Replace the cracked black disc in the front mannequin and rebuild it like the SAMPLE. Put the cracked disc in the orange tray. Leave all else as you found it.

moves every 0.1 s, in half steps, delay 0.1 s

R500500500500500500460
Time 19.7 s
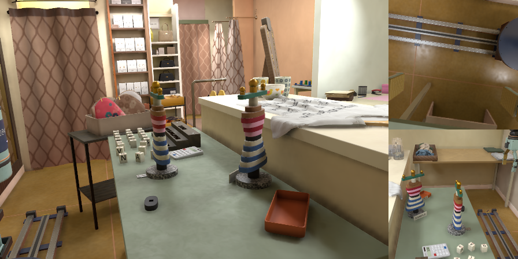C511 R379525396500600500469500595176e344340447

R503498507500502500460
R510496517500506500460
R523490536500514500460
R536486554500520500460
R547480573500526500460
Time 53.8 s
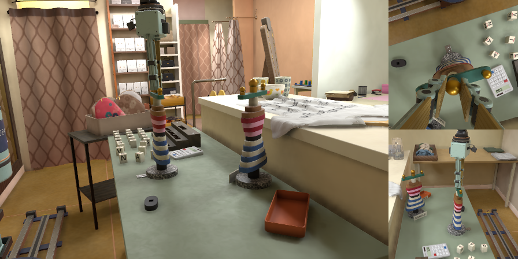C511 R466511530500600500506500600027e386339530

R500496500500418500500
R500496500500418500500
R500496500500418500500
R500496500500420500500
R500496500500420500500
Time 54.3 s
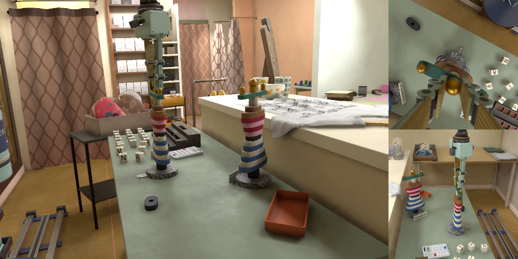C511 R466511530500600500435500576027e386339530

R500496500500418500500
R500496500500418500500
R500494500500418500500
R500494500500418500500
R500494500500420500500
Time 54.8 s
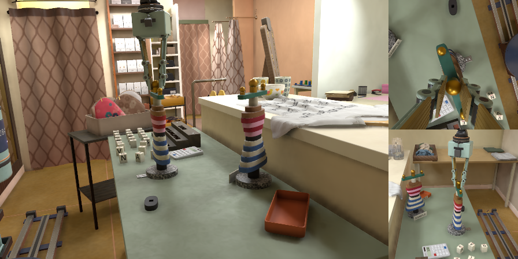C511 R466511530500600500400500509027e386339530

R500494500500418500500
R500494500500418500500
R500494500500418500500
R500494500500420500500
R500494500500418500500
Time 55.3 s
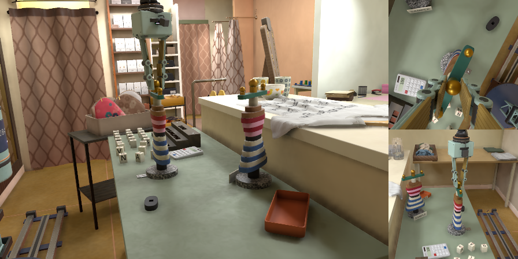C511 R466511530500600500423500437027e386339530

R500494500500418500500
R500494500500418500500
R500492500500440500500
R500494500500474500500
hold
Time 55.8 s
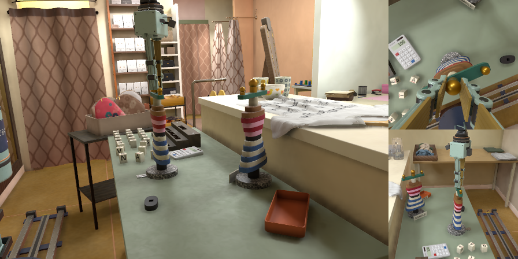C511 R466511530500600500477500403027e386339530

hold
R500500500
hold
hold
hold
R500500500500500500510
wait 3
R500500500500504500500
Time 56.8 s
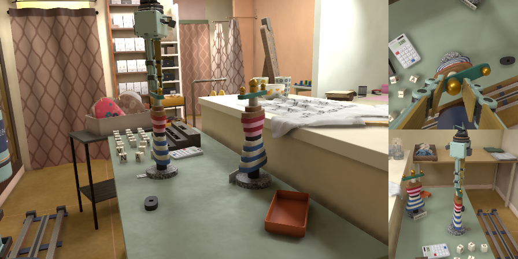C511 R466511530500600500477500403037e386339530

R500498500500530500500
R500496500500562500500
R500496500500580500500
R500498500500582500500
R500500500500582500500
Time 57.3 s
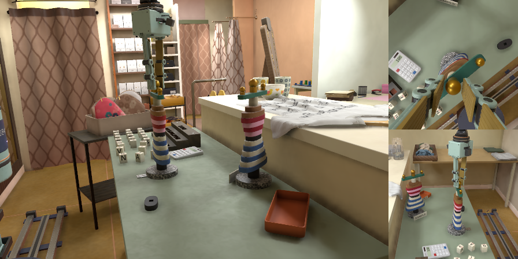C511 R466510530500600500442500418037e386338530

R500500500500582500500
R500500500500582500500
R500500500500582500500
R498500501500580500500
R500500500500582500500
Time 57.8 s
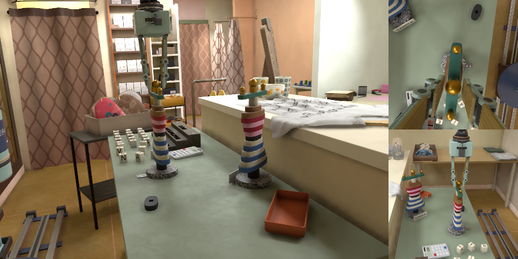C511 R466510530500600500402500482037e386338530

R500500500500582500500
R500502500500582500500
R500502500500580500500
R500500500500580500500
R500500500500580500500
